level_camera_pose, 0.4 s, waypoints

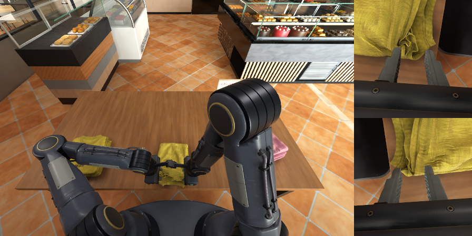R 39 703 250, -20 97 14, -1 -14 99, 32. L -84 702 253, 20 97 14, 0 14 -99, 34. Base. Head 0 49. Camera 1595, 0 75 66, 100 0 0
R510676312480597514499486599032 L479676313520597514500514401034 B500500500 E500500

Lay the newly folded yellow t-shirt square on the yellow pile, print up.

R511671322480597513499486599043 L478671323520597513500514401043 E501500
